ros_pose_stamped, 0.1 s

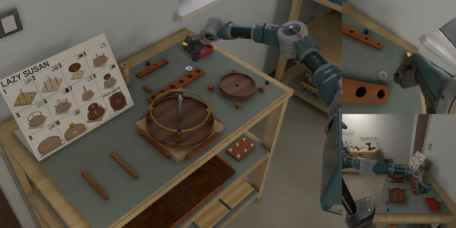R 623 -622 58, 0 0 -100, 72 -70 0, 3, tips 14 33 124, 16 58 126, 6 44 69, -9 40 61, -21 40 55. Base. Camera 302 715 1066, 22 -68 -70, -95 -30 0
pose: {position: {x: 0.6230, y: -0.6224, z: 0.0576}, orientation: {x: 0.921, y: 0.389, z: -0.002, w: 0.001}}
gripper: {position: 0.0029}
thumb: {thumb_x: 0.0145, thumb_y: 0.0332, thumb_z: 0.1243}
index: {index_x: 0.0157, index_y: 0.0582, index_z: 0.1256}
middle: {middle_x: 0.0062, middle_y: 0.0440, middle_z: 0.0686}
ring: {ring_x: -0.0095, ring_y: 0.0402, ring_z: 0.0606}
little: {little_x: -0.0211, little_y: 0.0397, little_z: 0.0548}
base: {forward: 0.0000, left: 0.0000, turn_left: 0.000}

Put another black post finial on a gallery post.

pose: {position: {x: 0.6189, y: -0.5757, z: 0.0760}, orientation: {x: 0.918, y: 0.397, z: -0.003, w: 0.001}}
gripper: {position: 0.0000}
thumb: {thumb_x: 0.0165, thumb_y: 0.0427, thumb_z: 0.1219}
index: {index_x: 0.0169, index_y: 0.0519, index_z: 0.1236}
middle: {middle_x: 0.0062, middle_y: 0.0439, middle_z: 0.0664}
ring: {ring_x: -0.0095, ring_y: 0.0407, ring_z: 0.0579}
little: {little_x: -0.0209, little_y: 0.0402, little_z: 0.0535}
